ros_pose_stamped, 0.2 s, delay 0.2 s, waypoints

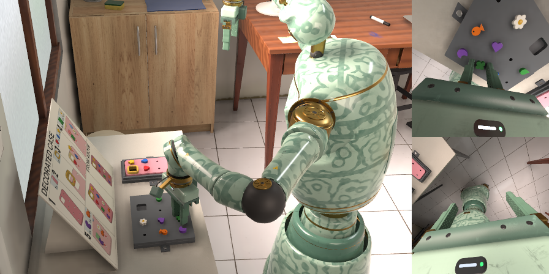R 413 -174 321, 0 0 -100, 0 -100 0, 110. L 410 384 34, 0 0 -100, 77 -64 0, 28. Base. Camera 97 1378 984, 20 -81 -55, -97 -26 3
right_pose: {position: {x: 0.4130, y: -0.1744, z: 0.3206}, orientation: {x: 1.000, y: 0.000, z: -0.001, w: 0.000}}
right_gripper: {position: 0.1100}
left_pose: {position: {x: 0.4099, y: 0.3838, z: 0.0341}, orientation: {x: -0.905, y: -0.425, z: -0.001, w: 0.002}}
left_gripper: {position: 0.0278}
base: {forward: 0.0000, left: 0.0000, turn_left: 0.000}

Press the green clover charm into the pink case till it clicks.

right_pose: {position: {x: 0.4132, y: -0.1748, z: 0.3210}, orientation: {x: 1.000, y: 0.000, z: -0.001, w: 0.000}}
left_pose: {position: {x: 0.4102, y: 0.3831, z: 0.0375}, orientation: {x: -0.906, y: -0.424, z: -0.004, w: -0.002}}
left_gripper: {position: 0.0000}
base: {forward: 0.0000, left: 0.0001, turn_left: 0.000}
